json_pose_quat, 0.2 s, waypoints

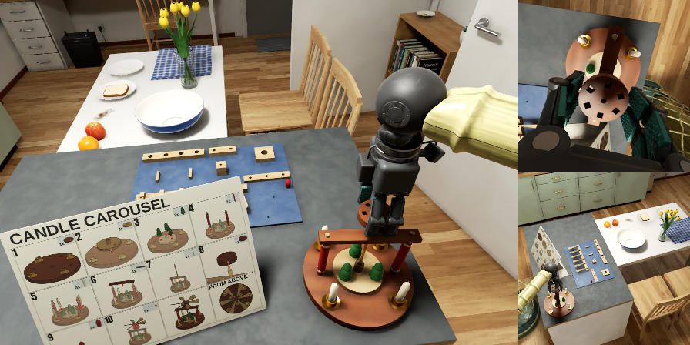R 518 -440 234, 0 -2 -100, -99 14 0, 64. Base. Camera 158 -214 698, 73 -3 -69, -8 -100 -4
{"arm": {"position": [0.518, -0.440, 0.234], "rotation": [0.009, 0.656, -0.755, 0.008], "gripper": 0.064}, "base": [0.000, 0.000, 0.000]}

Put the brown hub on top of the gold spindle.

{"arm": {"position": [0.518, -0.440, 0.225], "rotation": [0.008, 0.655, -0.755, 0.009], "gripper": 0.058}}
